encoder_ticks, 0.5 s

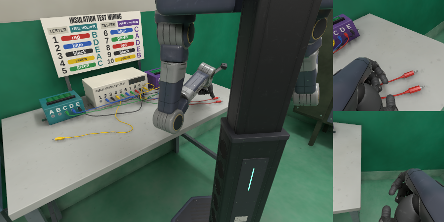R joints 67 29 -32 99 55 -97 -12, 443 -339 154, -4 40 -91, 100 9 0, 12, tips 17 28 106, 17 66 108, 6 43 74, -10 40 66, -21 39 59. L joints -28 -9 -13 114 -21 -67 64, 375 -5 52, 9 -39 -92, -97 -24 1, 12, tips 17 -28 106, 17 -66 107, 6 -43 74, -10 -40 66, -21 -39 60. Torso joints 661. Base. Camera -598 273 532, 87 -3 -50, -6 -100 -3
2813,2377,1681,3171,2675,947,1909,12,17,28,106,17,66,108,6,43,74,-10,40,66,-21,39,59,1733,1946,1898,3345,1810,1288,2775,12,17,-28,106,17,-66,107,6,-43,74,-10,-40,66,-21,-39,60,661,0,0,2048

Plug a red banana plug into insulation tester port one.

2813,2377,1682,3170,2676,946,1909,12,17,28,106,17,66,108,6,44,73,-10,40,66,-21,39,59,1723,1969,1886,3258,1816,1363,2774,12,17,-28,106,18,-67,108,6,-43,73,-10,-40,66,-21,-39,59,661,0,0,2048
